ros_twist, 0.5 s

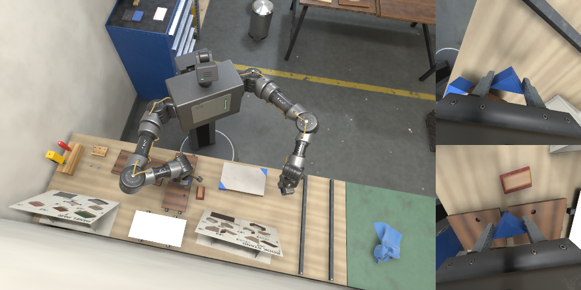R 367 -247 109, 0 0 -100, 87 -48 0, 60. L 611 239 97, -1 0 -100, 97 -23 0, 60. Base. Camera 786 -252 1518, -36 16 -92, 38 92 1

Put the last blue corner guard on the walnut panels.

right_twist: {linear: {x: -0.031, y: 0.127, z: 0.001}, angular: {x: 0.00, y: 0.00, z: 1.21}}
right_gripper: {position: 0.053}
left_twist: {linear: {x: 0.011, y: -0.064, z: 0.009}, angular: {x: 0.00, y: -0.01, z: -0.69}}
left_gripper: {position: 0.053}
cmd_vel: {linear: {x: 0.000, y: 0.000}, angular: {z: 0.000}}
